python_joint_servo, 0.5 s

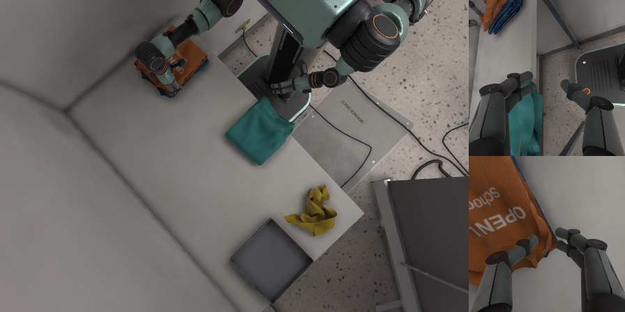R joints 1 -5 99 2 -106 -71, 400 -181 96, -9 13 -99, 32 94 9, 27, tips 0 -23 146, 12 21 147, -12 21 147. L joints -65 -3 107 77 -35 -83, 98 93 45, 49 -55 -68, -78 6 -62, 43, tips 0 31 146, 12 -30 147, -12 -30 146. Torso joints 870. Base. Camera 513 274 1322, -7 -7 -99, -74 68 0
right.servo_j([0.020, -0.089, 1.730, 0.043, -1.843, -1.238])
right.gripper.move(0.027)
right.move_thumb(0.000, -0.023, 0.146)
right.move_index(0.012, 0.021, 0.147)
right.move_middle(-0.012, 0.021, 0.147)
left.servo_j([-1.132, -0.060, 1.872, 1.351, -0.611, -1.445])
left.gripper.move(0.043)
left.move_thumb(0.000, 0.031, 0.146)
left.move_index(0.012, -0.030, 0.147)
left.move_middle(-0.012, -0.030, 0.146)
torso.move(0.870)
base.move(0.000, 0.000, 0.000)

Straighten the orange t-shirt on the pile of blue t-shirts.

right.servo_j([0.018, -0.097, 1.675, 0.022, -1.795, -1.419])
left.gripper.move(0.044)
left.move_middle(-0.012, -0.030, 0.147)
